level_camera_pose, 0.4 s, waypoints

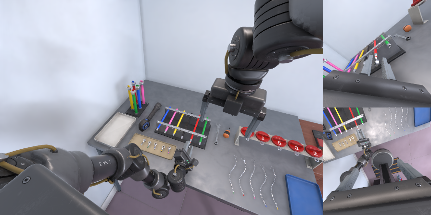R 171 326 286, 0 100 0, 88 0 -48, 110. L 146 722 483, 39 9 92, 54 78 -31, 26. Camera 796, 0 68 73, 100 0 0
R543581321500600500588500452110 L537681371539509592554578469026

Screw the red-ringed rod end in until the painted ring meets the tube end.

L536680371539509592592489462026
